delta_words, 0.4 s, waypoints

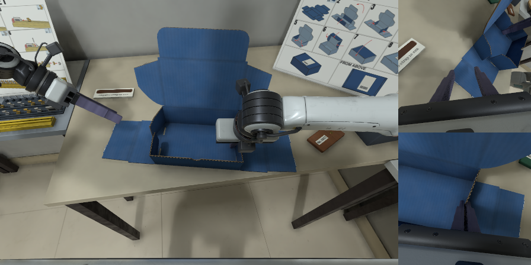R 104 479 309, 1 93 37, 100 -1 0, 4. L -253 441 383, 66 75 5, 57 -45 -69, 54. Base. Head 0 54. Camera 1298, 0 81 59, 100 0 0

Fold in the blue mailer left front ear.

R down 3 tipaway 0 close 4 L right 25 up 3 away 12 tipaway 11 cw 12 tipright 2 open 7 B500500500
